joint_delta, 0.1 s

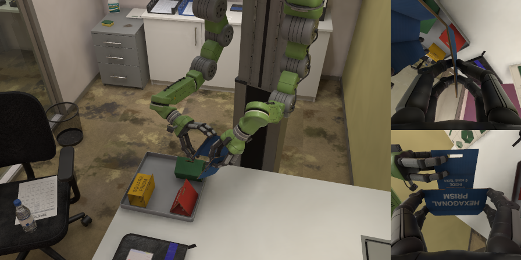R joints 3 -26 59 61 100 -104 104, 470 12 267, 14 91 -38, 34 -40 -85, 113, tips 18 -65 147, 18 64 147, -18 64 147, -18 -65 147. L joints 3 -8 39 91 73 -128 -60, 532 113 283, 32 -43 -85, 43 86 -27, 0, tips 18 5 145, 18 -8 147, -18 -5 145, -18 8 146. Torso joints 833. Base. Camera 1363 602 1250, -63 -44 -64, -55 83 -2

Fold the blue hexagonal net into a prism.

R500502501498500495503485t500527502i500458500m500459501r500544500 L502501499499504499495501t500480488i500536475m500529480r500467479 B500500500
